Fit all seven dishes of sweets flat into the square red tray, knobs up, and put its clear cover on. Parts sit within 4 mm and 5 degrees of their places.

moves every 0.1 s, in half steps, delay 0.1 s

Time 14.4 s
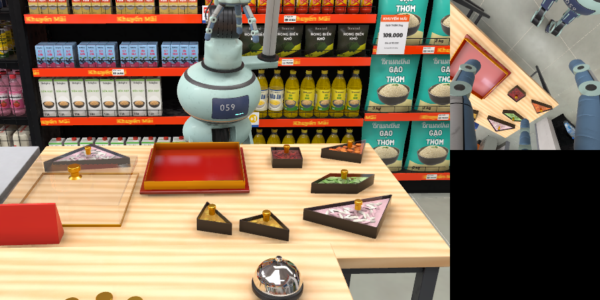C524 R504567618500600500594500533142t500418647i571541647m429541647e499480701

hold
B503500500
B512499500
B525497500
B537496500
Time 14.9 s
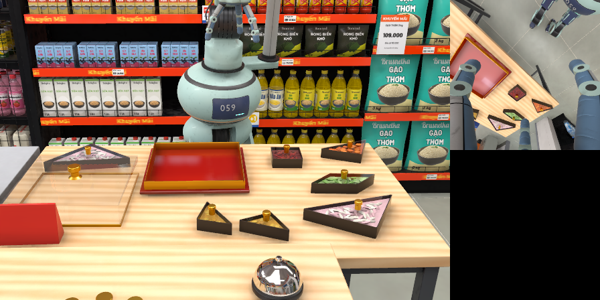C524 R505567615500600499594500533142t500418647i571541647m429541647e500480696

B547495500
B555494500
B561494500
B563494500
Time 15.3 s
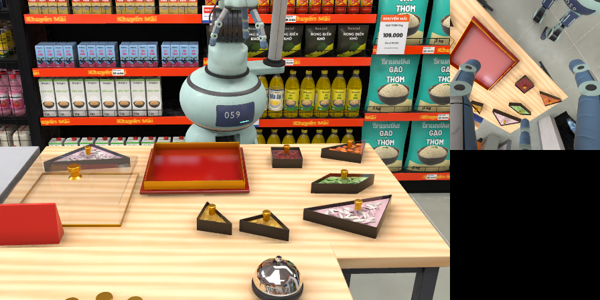C524 R510567591500600500594500533142t500418647i571541647m429541647e505480674

B563494500
B563494500
B558494500
B550494500
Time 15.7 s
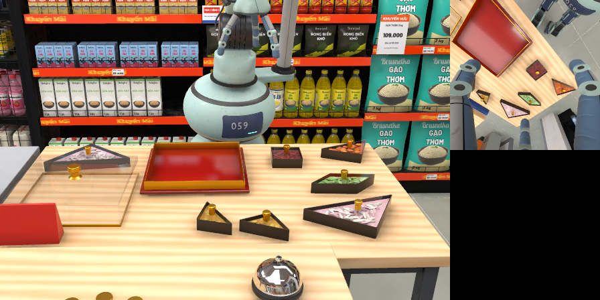C524 R517567561500600500594500533142t500418647i571541647m429541647e511480647

B542495500
B532497500
B520498500
hold
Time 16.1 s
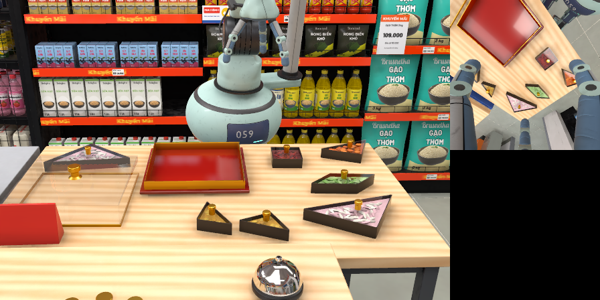C524 R520567549500600500594500533142t500418647i571541647m429541647e515480633

hold
hold
hold
hold
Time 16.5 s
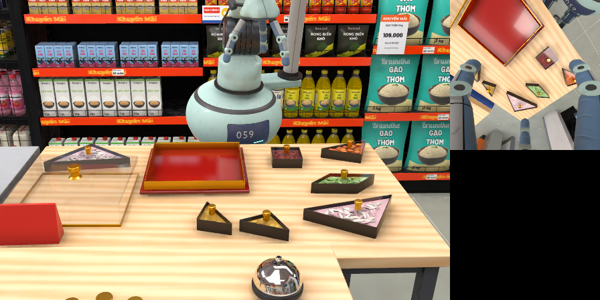C524 R520567550500600500594500533142t500418647i571541647m429541647e514480633

hold
hold
hold
R508508491t500512500i490494500m510494500
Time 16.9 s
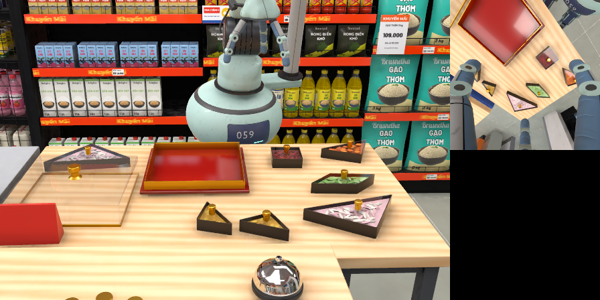C524 R520567550500600500594500533142t500418647i571541647m429541647e514480633

R517518480
R534532463t500510499i491495499m509495499
R551546448t500507499i491495499m509495499
R563560435t500506500i490495500m510495500
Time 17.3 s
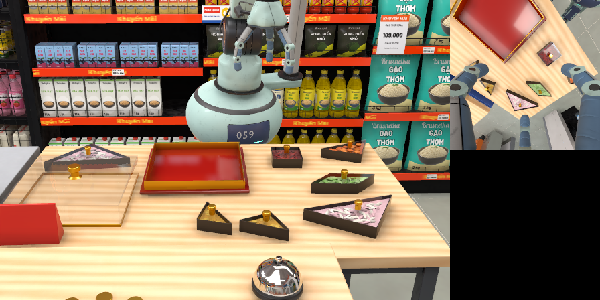C524 R527574543499600500594500533119t500432646i558534647m442534647e516482623

R568566426t500506500i490494500m510494500
R572570422t500506500i489494500m511494500
R572572422t500507500i490494500m510494500
R572572422t500508500i490494500m510494500
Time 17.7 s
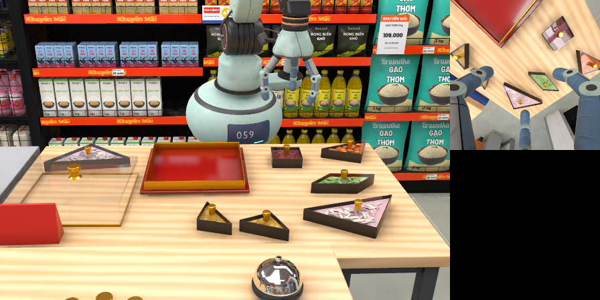C524 R542589526499600501594501533094t500440646i545526647m455526647e522490602

R574570423t500508500i490494500m510494500
R574570423t500509500i490494500m510494500
R574572420t500509500i490494500m510494500
R574572420t500511500i490494500m510494500
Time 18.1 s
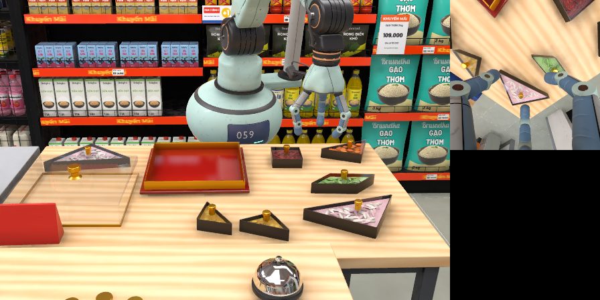C524 R558604509499600501594501533069t500451647i534520647m466520647e532504582

R571572423t500512500i496497500m504497500
R565572428t500512500i495497500m505497500
R556568439t500511500
R539560456t500505499i491495498m509495498
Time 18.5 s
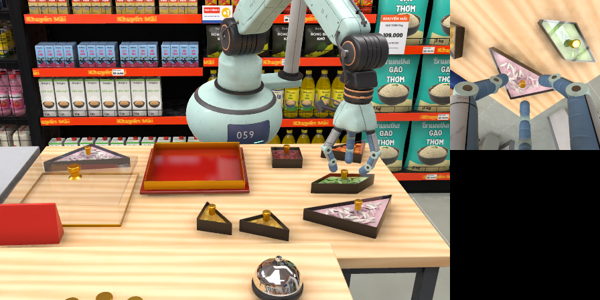C524 R572619494499600501594501533048t500466647i527515647m473515647e541524568

R523548472t500504500i499500500m501500500
R510532487t500506499i493496498m507496498
R502522496499500498500t500502501i503502501m497502501
R500512500
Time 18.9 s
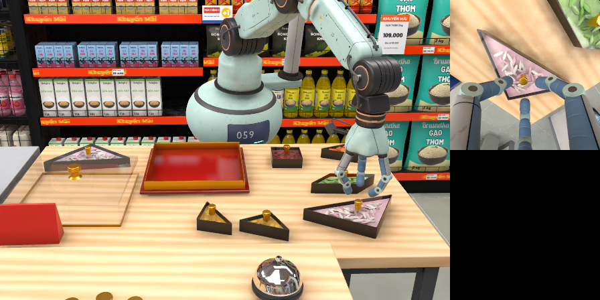C524 R575627491500600500594500533037t500472646i522513646m478513646e543532564

hold
Rt500499500
hold
R499502498t500506500i495497500m505497500
R499512498t500506500
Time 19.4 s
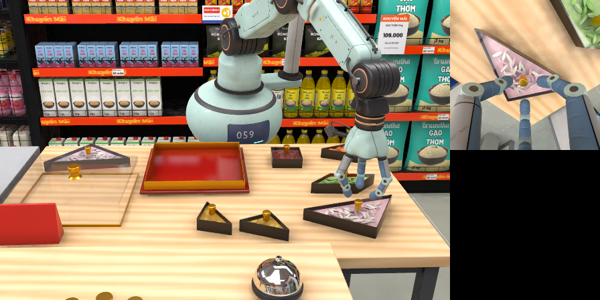C524 R575628491500600500594500533042t500471647i525515647m475515647e543532564

R499524498t500506500
R499530498t500506500i495497500m505497500
R499532498t500506500i495497500m505497500
R499524498t500506500i495497500m505497500
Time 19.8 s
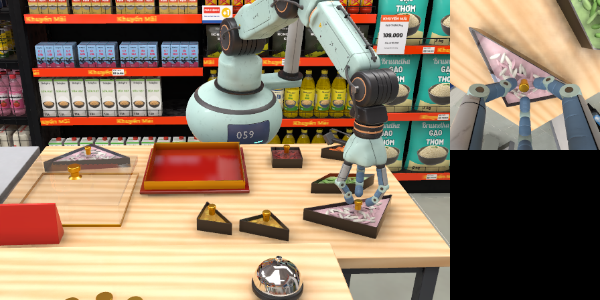C524 R575634490500600500594500533027t500479647i519511647m481511647e544536563

R499514498t500506500i495497500m505497500
R500506500t500506500i495497500m505497500
Rt500506500i495497500m505497500
Rt500501500i495497500m505497500
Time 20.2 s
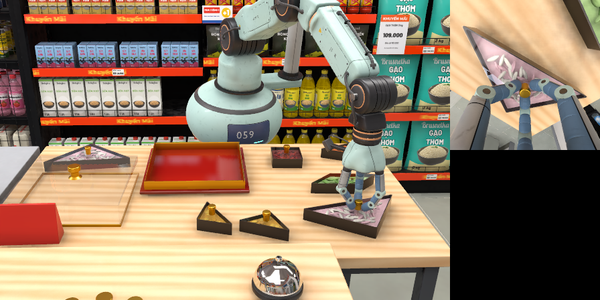C524 R575636490500600500594500533014t500486648i513507648m486508648e544537562

Rt500502499i499499499m502499499
Rt500508496i492495495m509495495
Rt500514493i485492490m515491490
Rt500517491i481489487m520489487
Rt500515492i482490489
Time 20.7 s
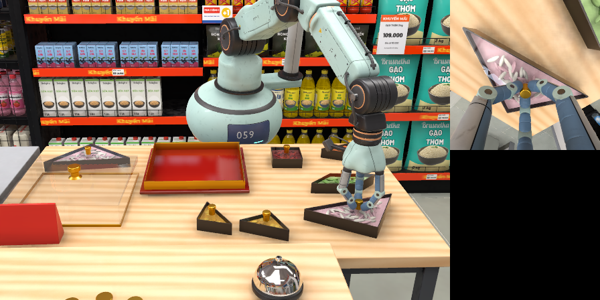C524 R575636490500600500594500533009t500488646i511506646m488507646e544537562

Rm518489488
Rt500513493
Rm518488488
hold
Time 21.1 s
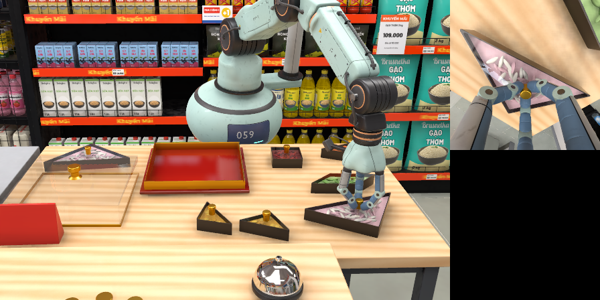C524 R575636490500600500594500533009t500489646i511506646m489507646e544537562

hold
hold
hold
R500486500
R500472500
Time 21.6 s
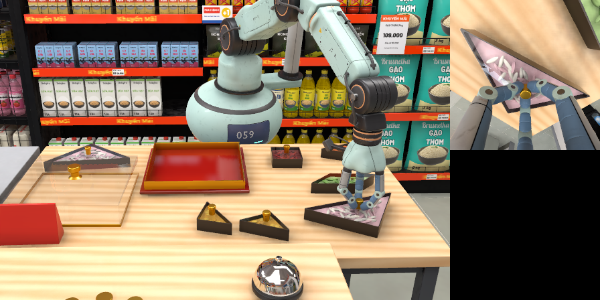C524 R575635490500600500594500533009t500489646i511506646m489507646e544536563

R500450500
R500430500
R500420500
R498426501
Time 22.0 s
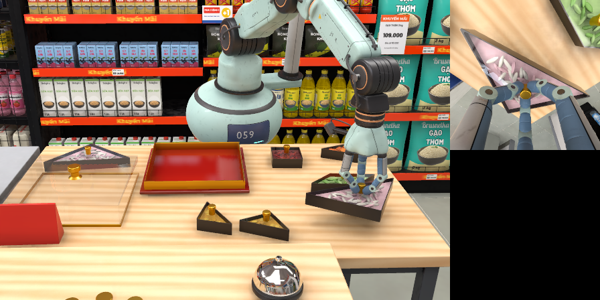C524 R575621490500600500594500533009t500489646i511506646m489507646e543530565

R489442509500508500500
R476460521500518500500
R453472538500532500500
R434482555502546499500
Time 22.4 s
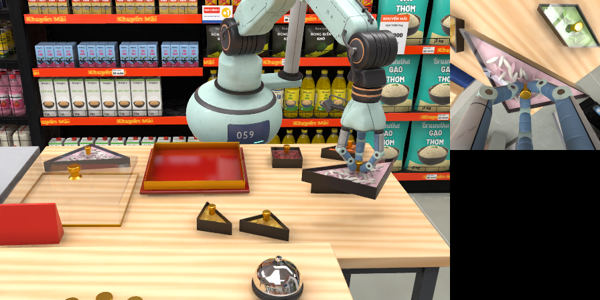C524 R568612496500600499599500515009t500489646i511506646m489507646e539520570

R415488570502560499500
R403492578501568502500
R400494581501570502500
R400498581501570502500
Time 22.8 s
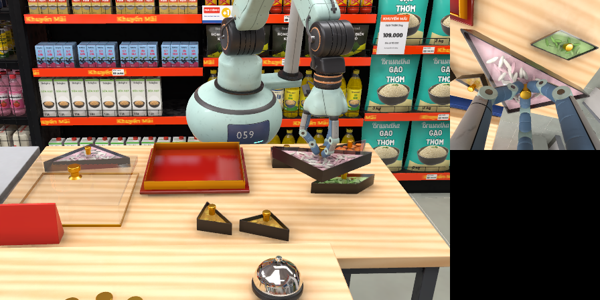C524 R547611513500600499594499465008t500489646i511506646m489507646e529503582

R399498582503570500500
R402498582503570500500
R402498582501570502500
R399498582501570502500
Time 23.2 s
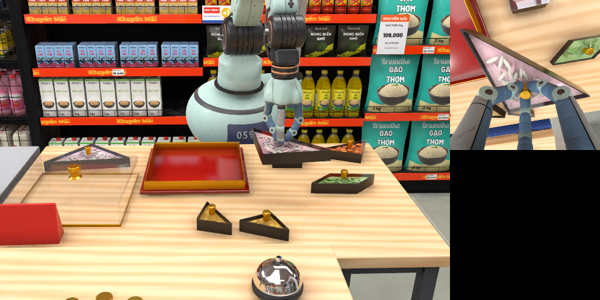C524 R528611528501600499568499427008t500489646i511506646m489507646e519493595

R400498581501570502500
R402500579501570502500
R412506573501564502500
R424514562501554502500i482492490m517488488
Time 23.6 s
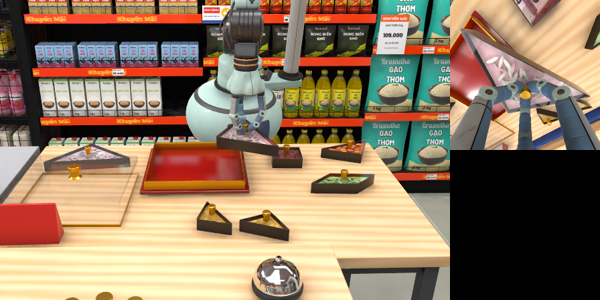C524 R505612547500600499518499402008t500489646i511506646m489507646e513487606

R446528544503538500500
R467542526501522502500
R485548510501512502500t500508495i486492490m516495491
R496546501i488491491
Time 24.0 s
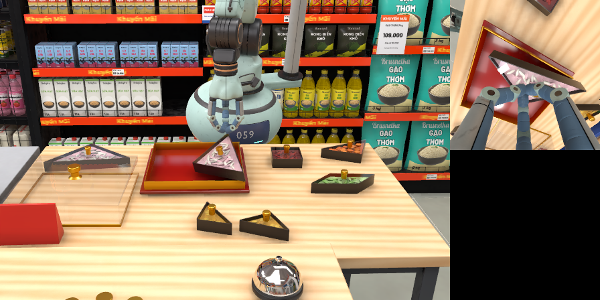C524 R499620552500600500503500400000t500495643i505505644m491502643e510488603

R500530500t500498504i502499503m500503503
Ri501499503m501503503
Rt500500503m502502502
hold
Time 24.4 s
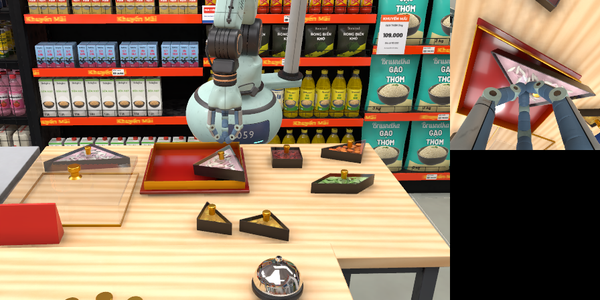C524 R499623552500600500503500400002t500493647i508505647m491505647e510489600

R499500498t500484500i511506499m490506500
R498498494497496497500t500479499i518510499m483510499
R495496491496492495500t500483499m484510500
R491492487495490494500t500489500
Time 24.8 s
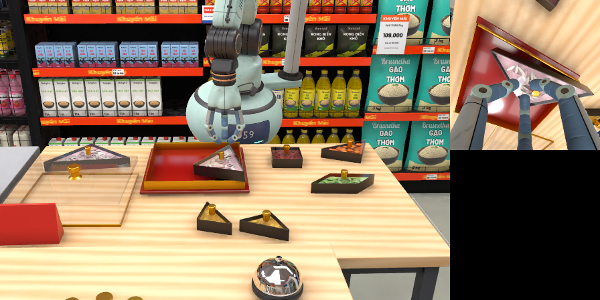C524 R498623551503600498507498400037t500474646i523513646m477513647e509489600

R490492482494488490500
R489496478492486488500t500497500
R489500478492484491500
R490502482493486492500
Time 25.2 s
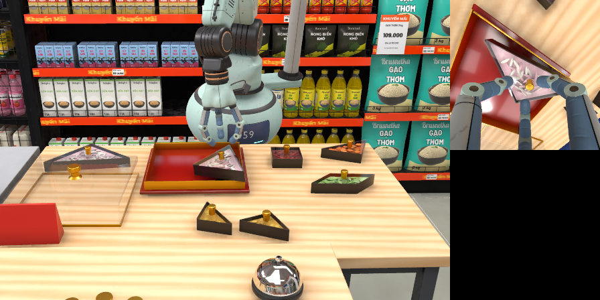C524 R496622546511599494517492402044t500470647i526515646m474515647e507490599

R493502485493490492500
R494502490495492494500
R496500495
R499500498
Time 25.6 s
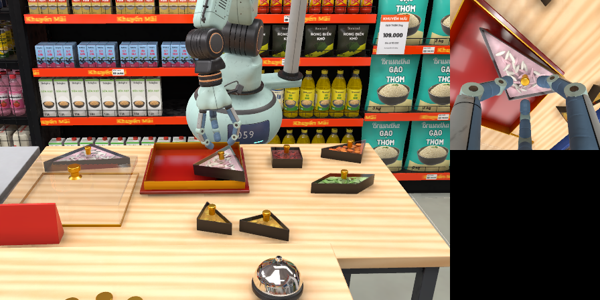C524 R495622544515599492521489403044t500470646i526515646m474515647e505491598

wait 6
R502502499
hold
R500500500
hold
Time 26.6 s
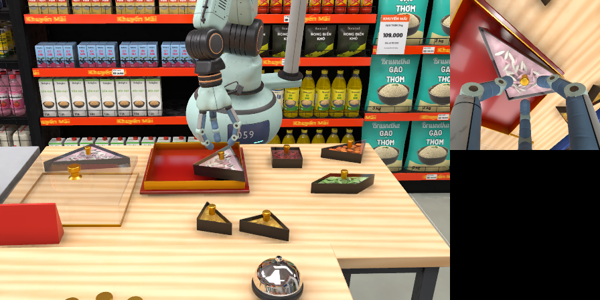C524 R495622544514599492521489403044t500470646i526515646m474515647e505491598

R500502500t500505500i496498500m505497500
R503516500
R504528499497500500500t500505500i496498500m505497500
R504534499t500505500i496498500m505497500
R504534499t500505500i496498500m505497500
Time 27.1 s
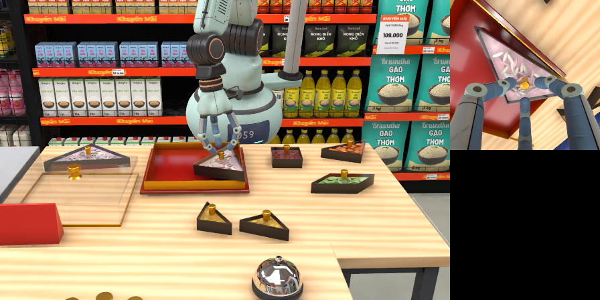C524 R496627544515598490521487403032t500476646i522513646m480512647e504493594

R504524499t500505500i496498500m505497500
R502514499t500505500i496498500m505497499
R502506499t500505500i496498500m505497499
Rt500505500i496497500m505497500
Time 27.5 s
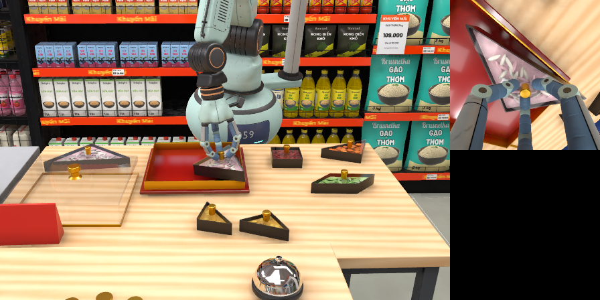C524 R497631544515598490521487403018t500484646i516510647m486508646e504495591

R500500500t500505500i496497500
Rt500505500i496497500m504497500
Rt500499500i496498500m501499500
Rt500501500i499500500m502499499
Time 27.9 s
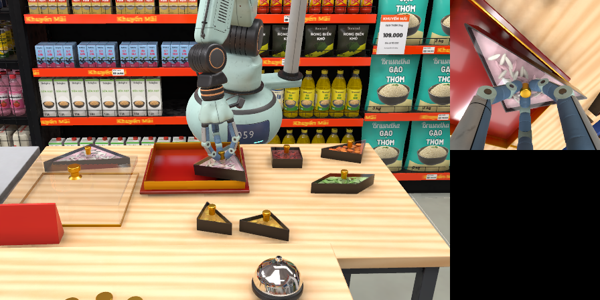C524 R497631544515598490521487403013t500485647i513507647m488507648e504495591

Rt500507497i492496496m509495495
Rt500514493i486492491m516491490
Rt500516491i481489488m520488487
hold
R500496500m518489488
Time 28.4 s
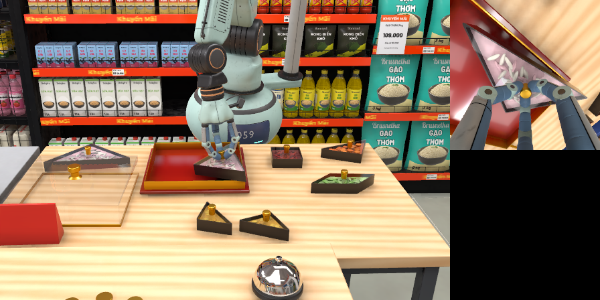C524 R497631544515598490521487403008t500488646i512507646m490506646e504495591

R500488500t500514493i483490489
R500480500501502502500
R501472502502506506500
R504466507506508510500
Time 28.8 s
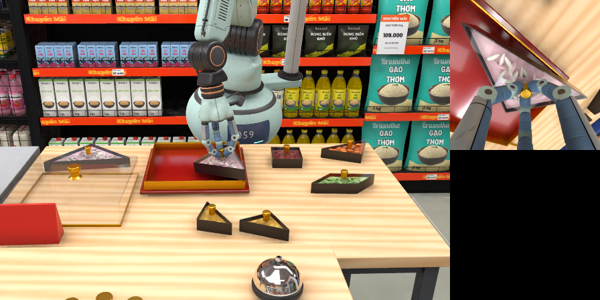C524 R497629544513599491520488403008t500488646i512507646m490506646e505493594

R509470516509512511500
R510478523510514512500
R509488526510512512500
R509498526508510509500
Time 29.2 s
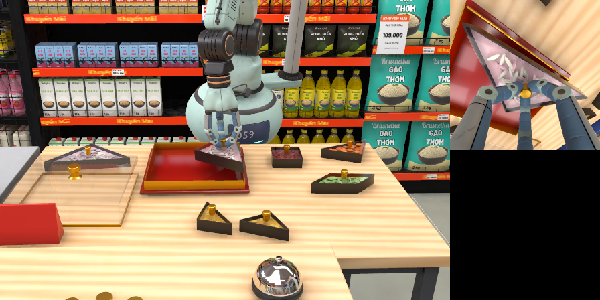C524 R498623549503600498511497401008t500489646i512507646m490506646e509490599

R507502518504506505500
R504502510503502503500
hold
hold
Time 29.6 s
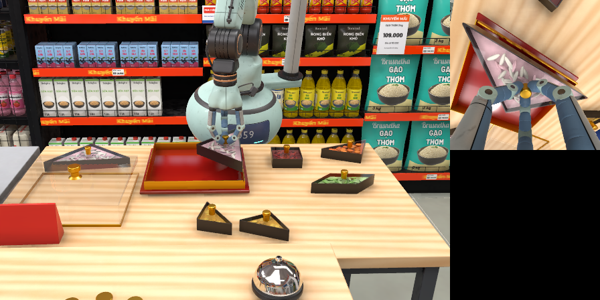C524 R499624551500600500509500400008t500489646i512507646m490506646e510490600

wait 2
R500500500
R500504500
R500508500
R500508500
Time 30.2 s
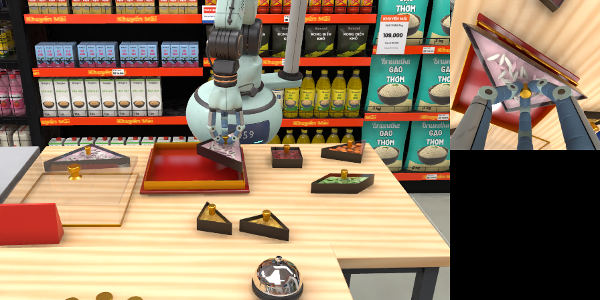C524 R499624551500600500509500400008t500489646i512507646m490506646e510490599

R500508500
R501510502
R501512502
R500510500
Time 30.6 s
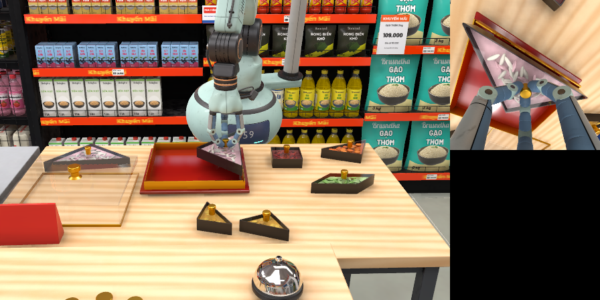C524 R499627551500600500509500400008t500489646i512507646m490506646e510491597

R500510500
R500510500
R500510500
R500510500
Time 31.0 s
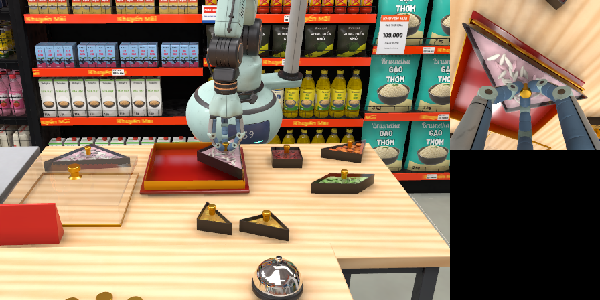C524 R499630551500600500509500400008t500489646i512507646m490506646e509492595

R500510500
R500510500
R500510500
R500510500
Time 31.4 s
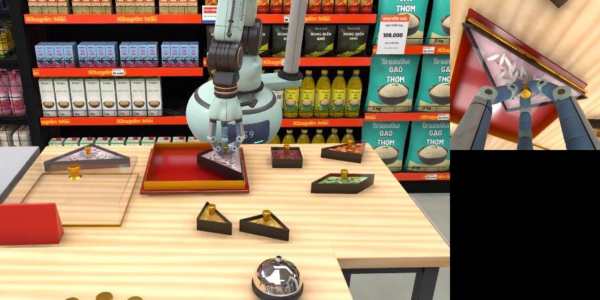C524 R499632551500600500509500400008t500489646i512507646m490506646e509494593

R500510500
R498510501
R498508501m517489489
R500498500
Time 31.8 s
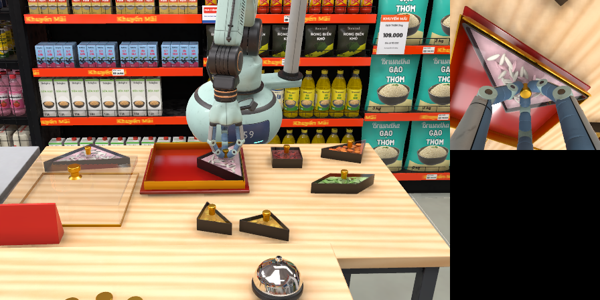C524 R499634551500600500509500400008t500489646i512507646m490506646e509495591

hold
hold
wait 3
R500498500t500513493i484490490m515490490
R500496500t500506497i493495496m507495496
